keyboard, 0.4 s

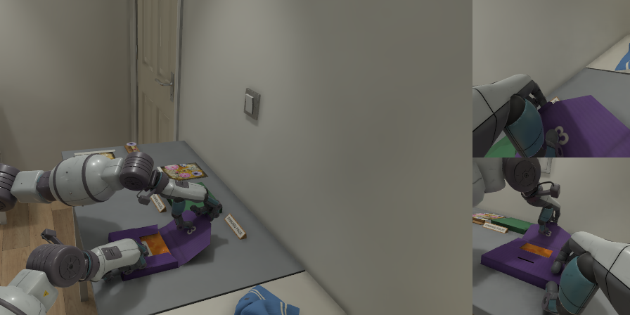R -219 695 804, 3 88 48, 83 -29 48, 9, tips 24 38 133, 26 79 135, 9 54 93. L -45 660 989, 32 94 8, -91 33 -25, 26, tips 24 -27 132, 25 -91 135, 8 -54 93. Base. Camera 713, 4 40 91, 100 -9 0

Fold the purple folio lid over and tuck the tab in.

R> index -1 -1 1 L> a5 r5 s3 i3 l10 thumb 0 -2 0 middle 0 0 -1
